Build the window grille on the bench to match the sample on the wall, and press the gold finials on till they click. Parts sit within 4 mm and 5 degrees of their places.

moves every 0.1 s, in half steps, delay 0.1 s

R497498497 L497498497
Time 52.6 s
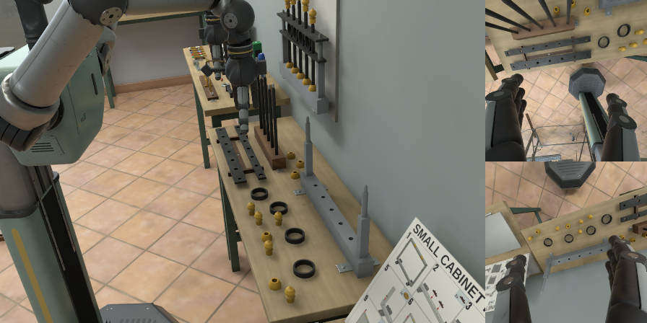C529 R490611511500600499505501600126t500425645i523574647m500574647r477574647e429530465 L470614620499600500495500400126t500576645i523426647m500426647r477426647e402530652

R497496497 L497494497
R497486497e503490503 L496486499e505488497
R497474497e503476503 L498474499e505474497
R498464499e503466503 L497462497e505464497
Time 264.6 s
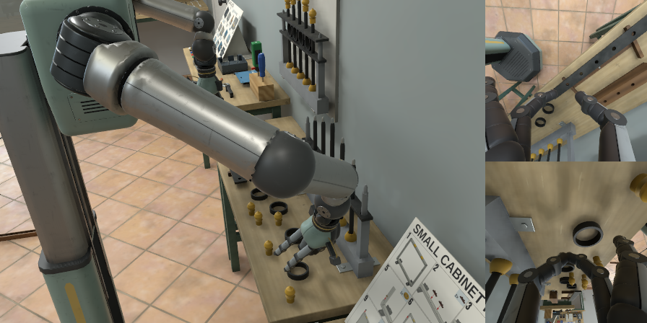C529 R526694479487591540405500468000t500495643i523578645m500505646r477588641e504584397 L459654615500600500556500583027t500524645i523398629m500478647r477398629e395552633

Rt500523486i500502499m500464473r500502499
Rt500508495i500511494m500482488r500507495
Rt500490501i500518489m500506499r500512491
Rt500482502i500517490m500516501r500509493
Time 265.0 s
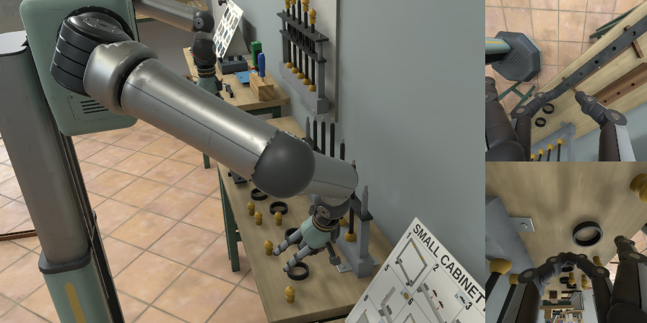C529 R526694479487591540405500468000t500494643i523584643m500506646r477591638e504584397 L459654615500600500556500583027t500524645i523398629m500478647r477398629e395552633

Ri500513491r500509492
Ri500510492
hold
Rt500498500m500501500
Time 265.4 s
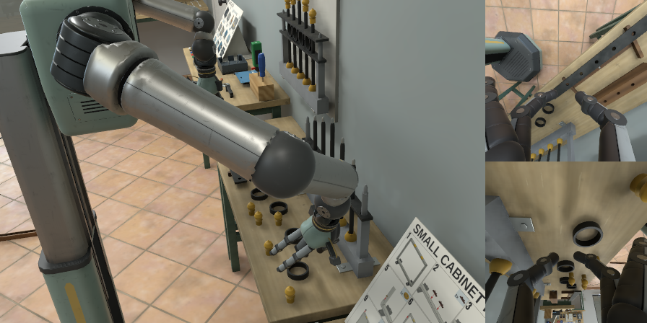C529 R526694479487591540405500468024t500478645i523601631m500520647r477601630e504584397 L459654615500600500556500583027t500524645i523398629m500478647r477398629e395552633

Rr500501500
hold
Rt500501500m500499500
hold
hold
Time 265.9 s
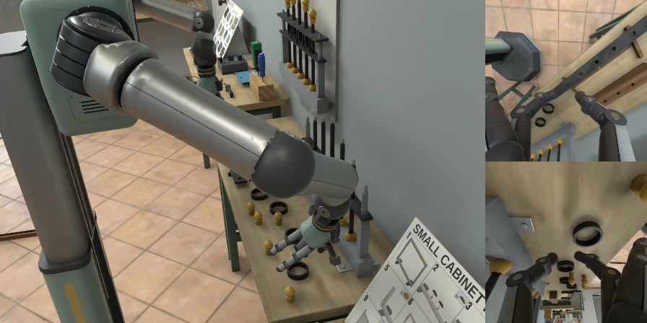C529 R526694479487591540405500468025t500478645i523601631m500520647r477603629e504584397 L459654615500600500556500583027t500524645i523398629m500478647r477398629e395552633

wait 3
R498502499500494500500
R499512504500480500500
R499512504500476500500
R499506502
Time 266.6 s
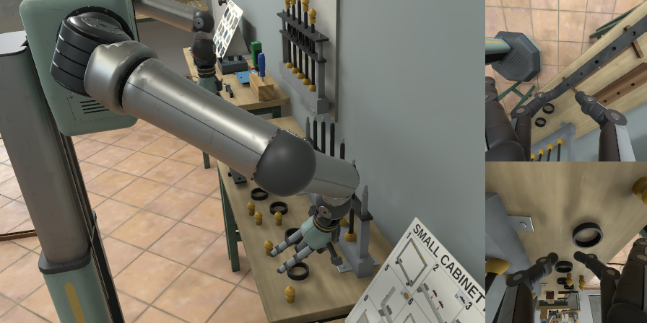C529 R526695480484591539408500462024t500478645i523601631m500520647r477603629e505585400 L459654615500600500556500583027t500524645i523398629m500478647r477398629e395552633

hold
hold
hold
R499498497
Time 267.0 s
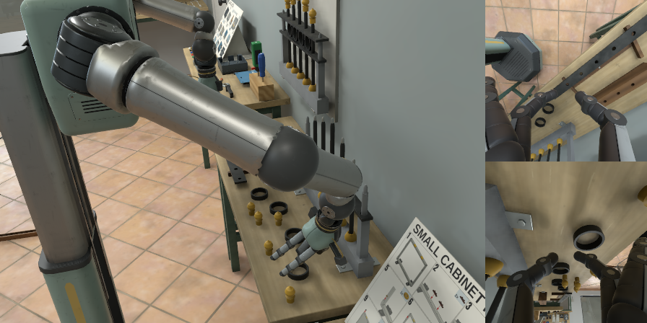C529 R526696480482591538410500457024t500478645i523601631m500520647r477603629e506585402 L459654615500600500556500583027t500524645i523398629m500478647r477398629e395552633

R497498497
R483500495
R469500491
R476498490500498500500
